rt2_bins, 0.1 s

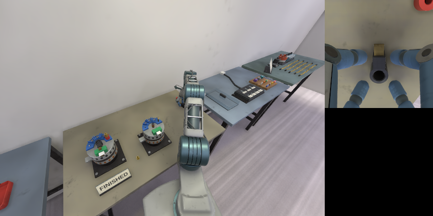R 698 -252 32, 0 0 -100, -10 -100 0, 54, tips 0 -37 157, 36 0 157, 0 36 157, -36 0 157. Base. Camera 20 140 692, 70 -21 -68, -28 -96 0

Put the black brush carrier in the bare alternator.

0 128 128 128 128 128 128 168 128 128 128 128 128 128 128 128 128 128 128 128 128 128 128
